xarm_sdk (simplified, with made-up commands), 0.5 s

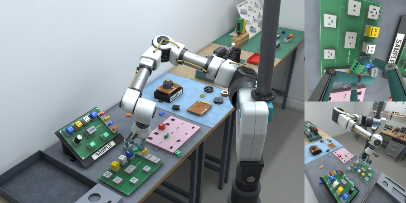R 490 -78 104, 21 -27 -94, 56 -75 34, 36, tips 0 37 173, 18 7 203, -16 5 203. Base. Camera 253 1154 1118, 11 -85 -52, -99 -12 -2
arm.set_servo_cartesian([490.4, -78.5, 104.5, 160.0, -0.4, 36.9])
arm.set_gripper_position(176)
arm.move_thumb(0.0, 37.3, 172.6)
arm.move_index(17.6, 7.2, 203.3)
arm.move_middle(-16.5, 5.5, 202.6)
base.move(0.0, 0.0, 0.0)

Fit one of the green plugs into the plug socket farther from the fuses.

arm.set_servo_cartesian([474.3, 27.2, 85.6, 139.4, -0.8, 58.4])
arm.set_gripper_position(105)
arm.move_thumb(0.0, 37.9, 173.0)
arm.move_index(4.1, 4.5, 200.1)
arm.move_middle(-4.4, 4.6, 200.0)
base.move(0.1, -0.2, 0.0)
